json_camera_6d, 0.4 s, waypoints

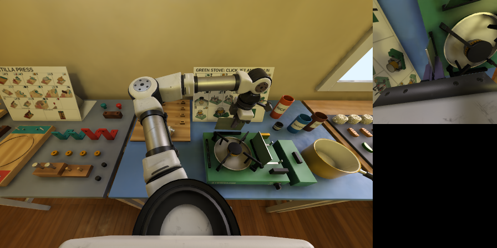R 219 3 579, -6 64 76, -1 77 -64, 2. Base. Head 0 50. Camera 569, 0 -64 -77
{"arm": {"position": [0.219, 0.003, 0.579], "rotation": [0.998, 0.048, 0.041, -0.010, 0.766, -0.643], "gripper": 0.002}, "base": [0.000, 0.000, 0.000], "head": [0.001, 0.872]}

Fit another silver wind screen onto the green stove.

{"arm": {"position": [0.219, 0.008, 0.584], "rotation": [0.998, 0.046, 0.040, -0.010, 0.765, -0.644], "gripper": 0.000}, "base": [0.000, 0.000, 0.000], "head": [0.001, 0.872]}
